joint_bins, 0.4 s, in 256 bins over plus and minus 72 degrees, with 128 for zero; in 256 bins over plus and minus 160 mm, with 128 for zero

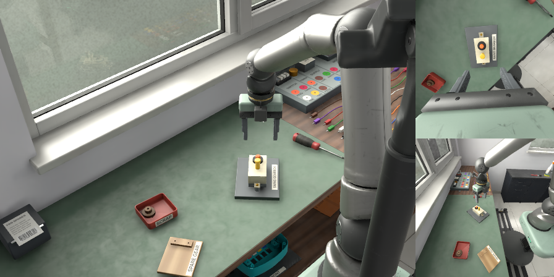R joints 42 18 28 113 -11 51 38, 465 -140 192, 1 -1 -100, -72 -69 0, 70. Torso joints 406. Base. Camera -283 645 1026, 62 -49 -61, -66 -75 -6

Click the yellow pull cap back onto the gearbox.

130 121 129 126 132 135 124 162 128 128 128 128
